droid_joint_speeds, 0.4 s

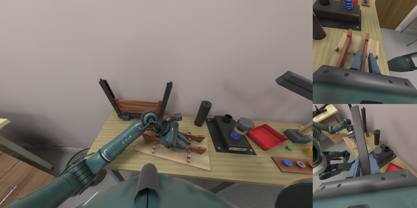R joints -54 62 98 104 -47 106 -48, 238 -468 335, 43 66 -62, 84 -55 0, 25. L joints 34 6 -52 97 -110 76 -46, 340 -150 55, -24 -75 -61, -95 31 0, 21. Torso joints 302. Base. Head -3 41. Camera 114 -5 495, 76 -4 -65, -6 -100 0

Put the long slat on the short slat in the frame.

[0.00, 0.00, 0.00, 0.00, 0.00, 0.00, 0.00, 0.99, -0.03, 0.01, -0.02, -0.04, -0.01, -0.04, -0.06, 0.81, 0.000, 0.000, 0.000, 0.000, 0.00, 0.00]
